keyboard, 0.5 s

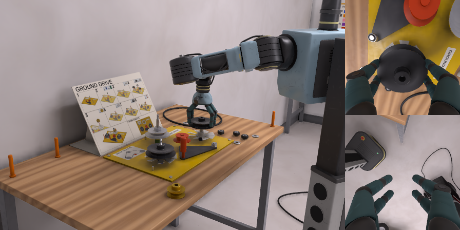R 745 442 1704, 0 100 0, 27 0 96, 39, tips 19 -28 131, 19 28 131, -19 28 131, -19 -28 131. L 138 508 1530, 0 100 0, -92 0 40, 84, tips 20 49 131, 19 -51 132, -19 -53 132, -19 52 132. Base. Camera 608, 1 30 95, 100 -2 0

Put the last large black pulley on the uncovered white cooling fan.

L> f22 x15
